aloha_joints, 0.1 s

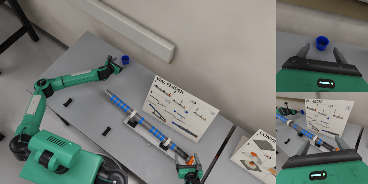R joints 100 138 -75 129 -54 60 -31, 296 -545 287, 80 29 -53, 34 -94 -1, 90. L joints 73 20 -82 77 -156 46 61, 835 19 72, 83 -25 -49, -29 -96 0, 84. Torso joints 585. Base. Camera 17 -361 1517, 40 12 -91, 31 -95 1
[1.271, 0.348, -1.433, 1.340, -2.717, 0.807, 1.061, 0.77, 1.744, 2.402, -1.312, 2.245, -0.944, 1.045, -0.535, 0.82, 0.585, 0.000, 0.000, 0.000]

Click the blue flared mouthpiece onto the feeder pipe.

[1.252, 0.310, -1.436, 1.252, -2.715, 0.752, 1.043, 0.77, 1.743, 2.402, -1.313, 2.245, -0.944, 1.044, -0.535, 0.82, 0.585, 0.000, 0.000, 0.000]
